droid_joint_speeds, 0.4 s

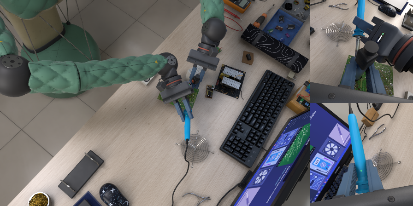R joints 100 15 -113 87 26 -85 -35, 1004 -2 121, 89 -36 -28, -46 -70 -55, 19. L joints 95 44 -98 90 -58 36 -35, 936 109 136, 33 -75 -57, -91 -42 3, 18. Torso joints 473. Base. Camera 1111 -373 1036, -23 33 -92, 72 69 7

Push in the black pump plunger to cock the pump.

[0.00, 0.00, 0.00, 0.00, 0.00, 0.00, 0.00, 1.00, 0.00, 0.00, 0.00, 0.00, 0.00, 0.00, 0.00, 1.00, 0.000, 0.000, 0.000, 0.000]
